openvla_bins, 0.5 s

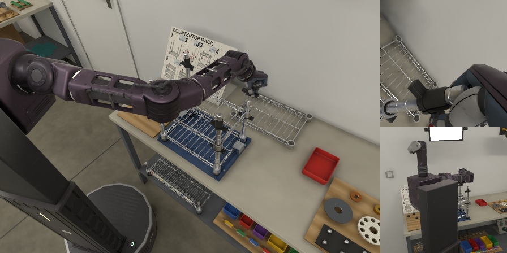R 234 -122 884, 26 74 62, 64 -61 46, 4, tips 12 27 105, 13 50 106, 6 36 57, -8 35 50, -18 34 46. Base. Camera 934, -6 -64 -76

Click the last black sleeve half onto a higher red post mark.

120 123 131 130 129 128 0 128 131 127 128 126 127 128 128 128 128 128 127 128 128 127 128 128 128
